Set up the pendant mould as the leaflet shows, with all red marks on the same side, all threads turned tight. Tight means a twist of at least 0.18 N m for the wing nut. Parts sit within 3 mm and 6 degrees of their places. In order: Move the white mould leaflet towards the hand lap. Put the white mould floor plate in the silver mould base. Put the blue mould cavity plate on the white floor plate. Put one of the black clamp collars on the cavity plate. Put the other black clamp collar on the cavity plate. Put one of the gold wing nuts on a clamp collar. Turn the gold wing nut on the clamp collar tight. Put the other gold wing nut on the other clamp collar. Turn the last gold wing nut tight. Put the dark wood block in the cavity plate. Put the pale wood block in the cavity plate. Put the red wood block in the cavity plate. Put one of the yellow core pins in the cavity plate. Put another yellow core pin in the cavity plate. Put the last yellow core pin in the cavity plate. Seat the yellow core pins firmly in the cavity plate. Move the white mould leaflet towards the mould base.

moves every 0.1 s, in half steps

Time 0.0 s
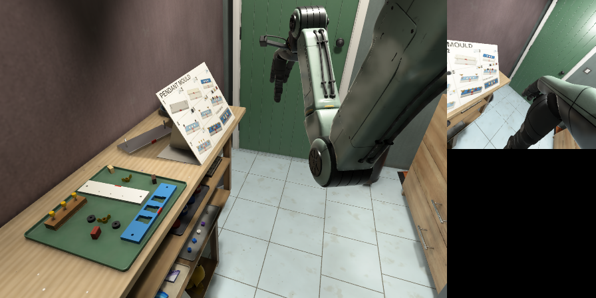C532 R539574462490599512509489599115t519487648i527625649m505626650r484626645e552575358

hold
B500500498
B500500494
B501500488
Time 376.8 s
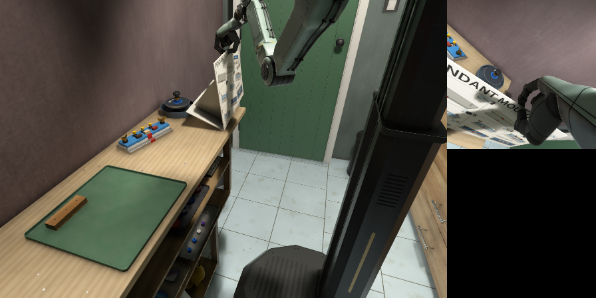C532 R502570567512597523412499547000t524550628i532566630m508554576r487551567e542565477

R472484421499482498500
R464490411498480501500i496486492
R465494406498480501500
R469498405497480499500
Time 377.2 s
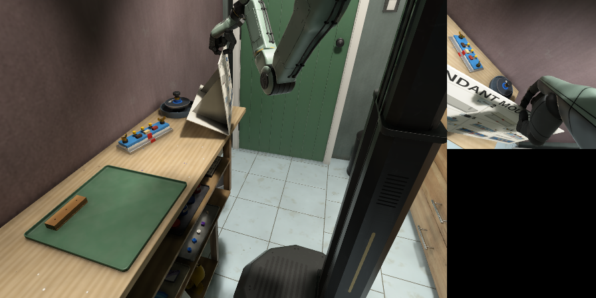C532 R496568549509596525406499534000t520550628i524567631m508554576r487551567e541570469

R470500402497480499500t507515492i503486491
R467500401498482501500
R468498403498486501500
R469498405497502503500t503514491i499485490
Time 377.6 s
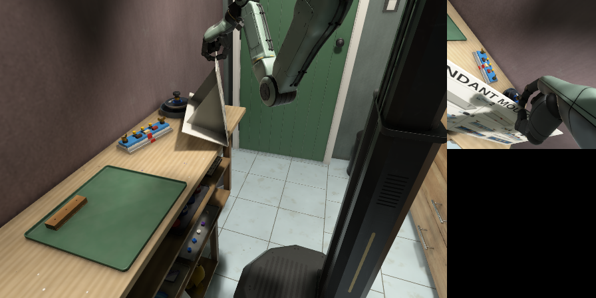C532 R489568528506596527402500522000t523551628i530567631m508554576r487551567e540575458

R468500409497520505500
R472502421500528506500
R476502434501528504500
R483512455500520500500
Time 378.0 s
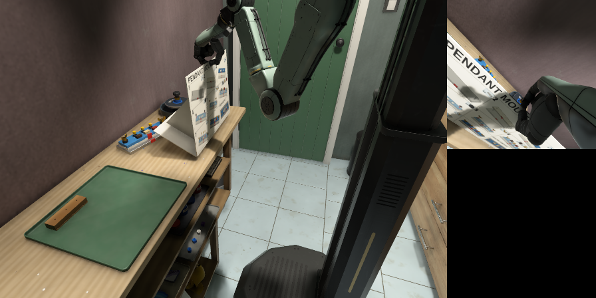C532 R483568510507596526408496539000t522551628i525567632m508554576r487551567e539580445

R491524472497512497500
R496528489495506497500
R495526497497502497500
R479518507
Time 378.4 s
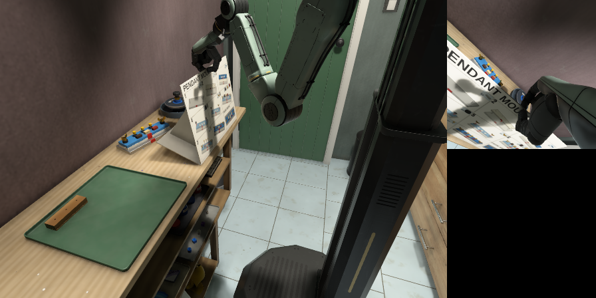C532 R481574507511597523411499545000t522551628i525567631m508554576r487551567e540582440

R460514513
R445520518
R439524520t506514493i503485490
R439528520
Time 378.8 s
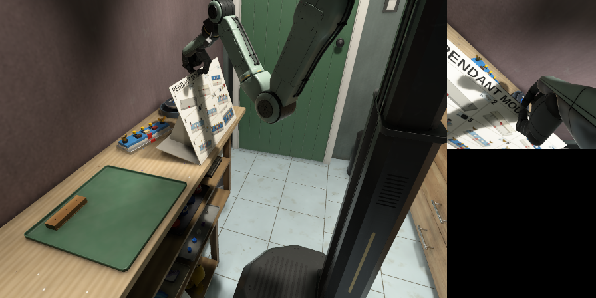C532 R470577510512597523411500545000t521551627i524568632m508554576r487551567e534580443

R443528519
R452526514
R463522510501500502500t505510495i503487492
R480512504t502503498i501495497
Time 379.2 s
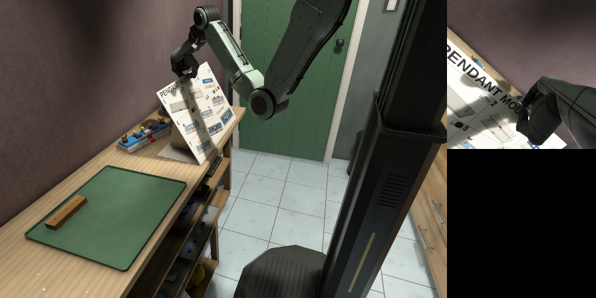C532 R460582514513597522411501545000t521551627i524570632m508554576r487551567e530578445

R494504502t500499500i500499500
Ri499500499
Ri500501499
Rt501499500i500501499
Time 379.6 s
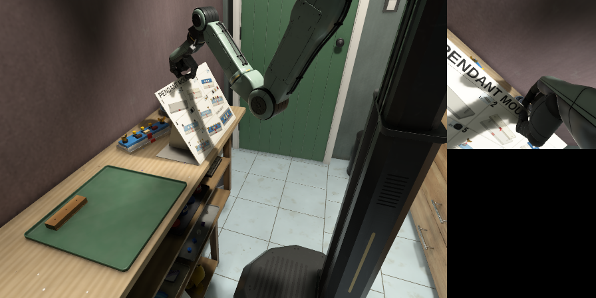C532 R459582514512597523411500545000t520549627i524571632m508554576r487551567e530578444

Rt501497500i500503499
Rt501491501i499506499m500499504r500499504
Rt501495501i500500499m500498508r500498506
R500498500t501494501i500501499m500498509r500499507
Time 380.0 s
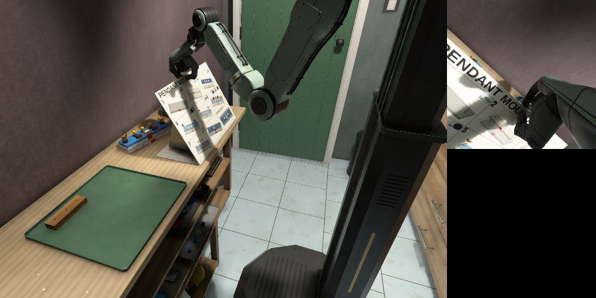C532 R459583514512597523411500545002t521543628i524575631m508553580r487550570e530578444

R500496500t501494501i500503500m500500507r500499507
R491480503t500490502i499507500m500500503r500499506
R477460508t500489502i499509500m500500503
R470446510i499505500m500500503r500499502
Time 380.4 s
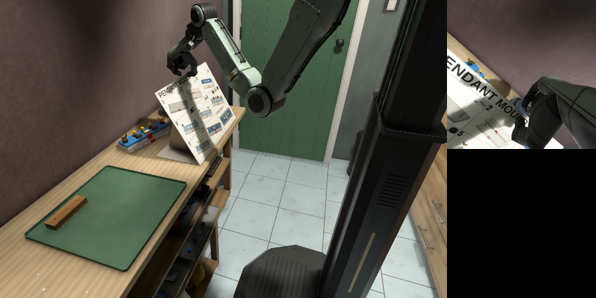C532 R457578515511597523411500545014t522533630i523581631m508552587r487549578e527576447

R470444510t500500499i500499500r500500501
R494448515t500499499i500501500r500500501
R526456521t500495500i499505500m500500501
R545458527t500490502i499509500
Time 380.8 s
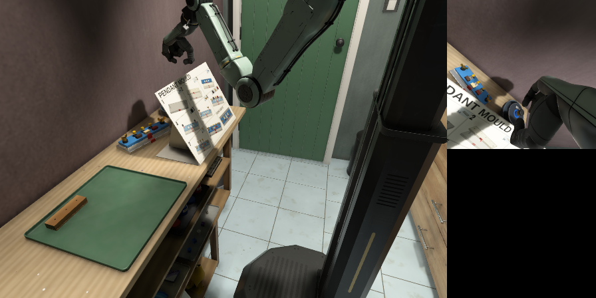C532 R456567518512597523411500545020t522529629i523584631m508552589r487548579e521572454

R551458527t496489506i498510506
R541464522t496491509i498508509
R528476516t498495506
R515488508t500498503i499502503
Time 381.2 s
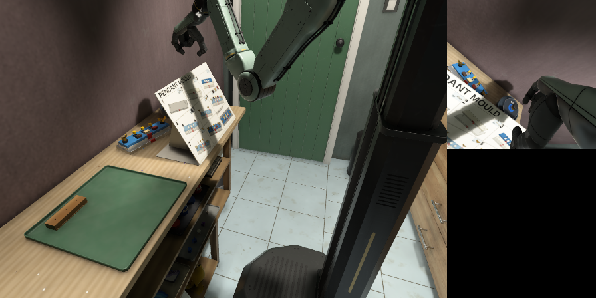C532 R465559523511597523411500545037t518517638i520595639m508552590r487548580e522569460

R505496503t501499501
hold
hold
hold
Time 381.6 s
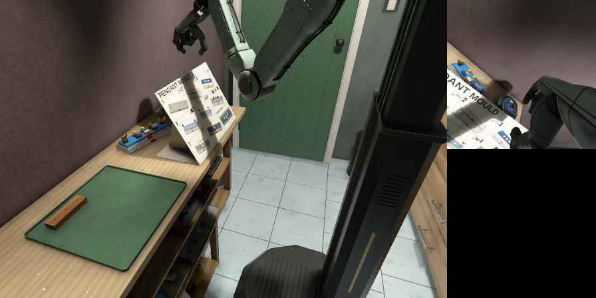C532 R465559524512597523411500545038t520516639i520595640m508552590r487548580e522569460

hold
hold
R500500500
hold
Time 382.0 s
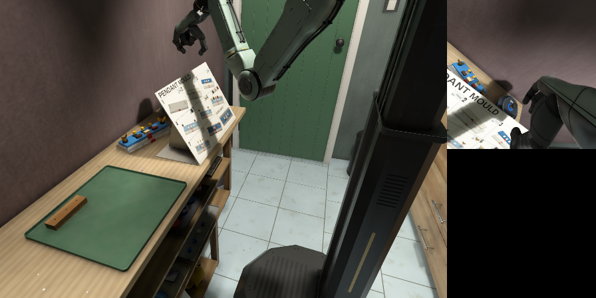C532 R465559524512597523411500545039t520516639i520595640m508552590r487548580e522569460

hold
